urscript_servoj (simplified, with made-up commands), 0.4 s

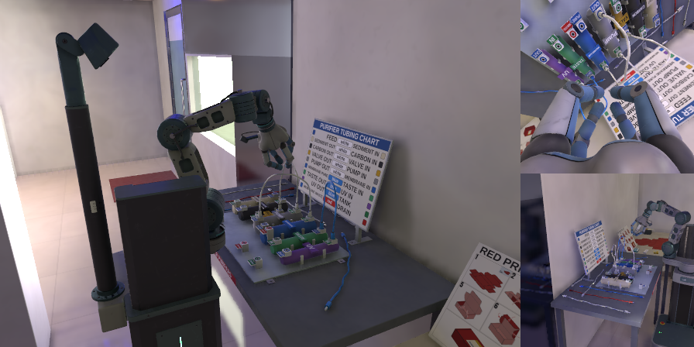R joints 106 6 -25 105 -58 66 27, 59 -458 342, 18 -47 -87, 13 -86 49, 22, tips 0 -20 157, 20 0 158, 0 21 157, -21 0 157. Torso joints 571. Base. Camera -1080 125 728, 87 -38 -32, -40 -92 -2
servoj([1.8496, 0.1027, -0.4313, 1.8395, -1.0055, 1.1511, 0.4755])
rq_move(220)
set_thumb([0.000, -0.020, 0.157])
set_index([0.020, 0.000, 0.158])
set_middle([0.000, 0.021, 0.157])
set_ring([-0.021, 0.000, 0.157])
set_torso([0.571])
set_base([0.000, 0.000, 0.0000])

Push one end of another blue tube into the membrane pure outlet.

servoj([1.8463, 0.1046, -0.4322, 1.8404, -1.0017, 1.1520, 0.4733])
set_index([0.021, 0.000, 0.158])
set_base([0.117, 0.000, -0.0027])
